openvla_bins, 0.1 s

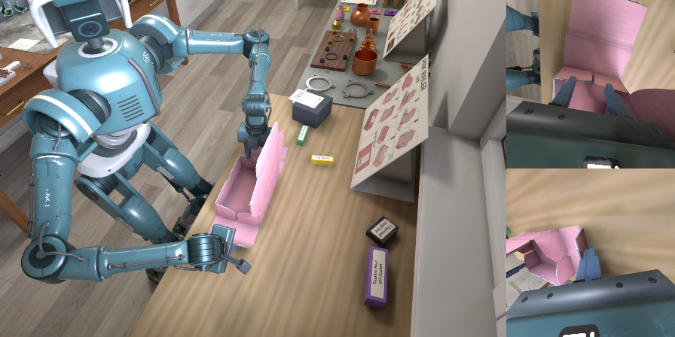R -60 216 924, 25 19 95, -25 96 -13, 0. L 15 -38 1101, 4 67 74, 94 22 -25, 53. Base. Camera 862, -5 -67 -74

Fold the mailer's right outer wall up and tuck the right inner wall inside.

128 123 125 129 130 127 1 128 128 128 128 128 128 127 128 128 128
